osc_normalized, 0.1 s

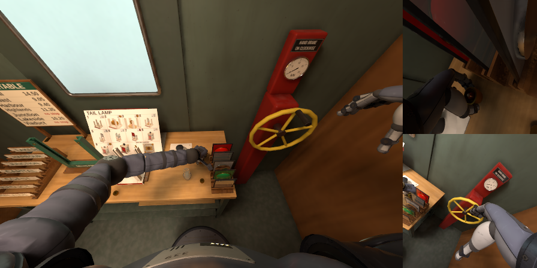R 330 -400 532, 0 0 -100, 100 0 0, 96, tips 15 -12 123, 21 106 124, 4 106 125, -13 107 122, -28 104 102. L 550 -20 29, 9 11 -99, -81 59 0, 38, tips 15 -16 124, 24 -69 126, 7 -69 125, -10 -40 59, -21 -40 53. Base. Camera 127 -4 769, 65 -3 -76, -5 -100 0

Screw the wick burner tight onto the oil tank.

[0.000, 0.000, 0.000, 0.000, 0.000, 0.000, -1.00, 0.000, 0.000, 0.000, 0.000, 0.000, 0.000, 0.000, 0.000, 0.000, 0.000, 0.000, 0.000, 0.000, 0.000, 0.000, -0.005, 0.025, 0.082, 0.000, 0.000, 0.042, 0.51, 0.000, 0.000, 0.000, 0.000, 0.000, 0.000, -0.005, 0.010, -0.004, 0.000, 0.000, 0.000, -0.002, -0.007, -0.011, 0.000, 0.000, 0.000]
